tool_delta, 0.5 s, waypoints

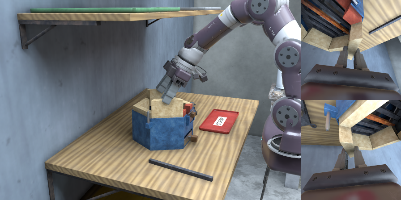R 40 325 1238, -61 79 -5, 9 0 -100, 22. L 55 316 1054, -49 87 -5, 10 0 -100, 22. Base. Camera 513, 0 29 96, 100 1 0

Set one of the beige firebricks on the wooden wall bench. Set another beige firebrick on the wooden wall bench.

R480490475500500500478 L468513465500499500478
